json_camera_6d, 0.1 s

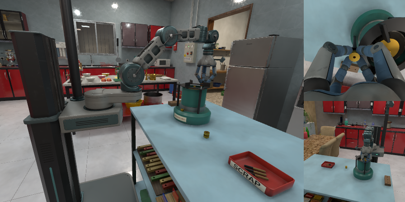R 337 -128 916, -2 96 29, -99 -6 12, 20, tips 0 -20 156, 20 0 157, 0 20 156, -20 0 157. Base. Camera 374, 2 -96 -29
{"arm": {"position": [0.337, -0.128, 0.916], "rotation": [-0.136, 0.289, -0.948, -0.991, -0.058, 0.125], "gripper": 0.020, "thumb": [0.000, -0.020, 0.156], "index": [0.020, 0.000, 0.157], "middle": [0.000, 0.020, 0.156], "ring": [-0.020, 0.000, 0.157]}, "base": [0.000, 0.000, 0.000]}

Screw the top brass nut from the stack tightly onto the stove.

{"arm": {"position": [0.337, -0.125, 0.917], "rotation": [-0.145, 0.288, -0.947, -0.989, -0.060, 0.133], "gripper": 0.005, "thumb": [0.000, -0.009, 0.152], "index": [-0.001, 0.001, 0.146], "middle": [0.000, 0.001, 0.146], "ring": [0.001, 0.001, 0.146]}, "base": [0.000, 0.000, 0.000]}
